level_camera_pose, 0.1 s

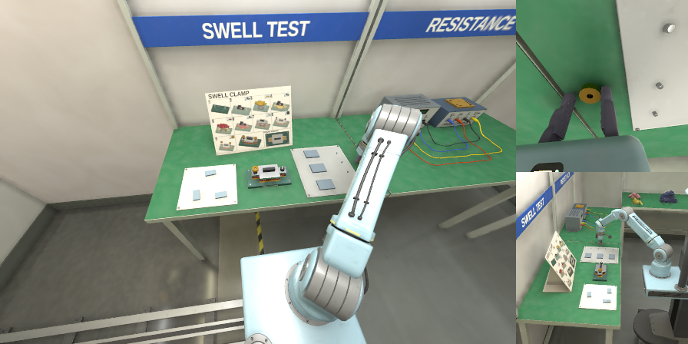R 501 620 599, 0 100 0, -100 0 -6, 40. Base. Head -8 50. Camera 635, 0 76 65, 100 0 0
R625655400500600500400500494040 B500500500 E500500

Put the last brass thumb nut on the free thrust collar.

R626656400500600500400500494019
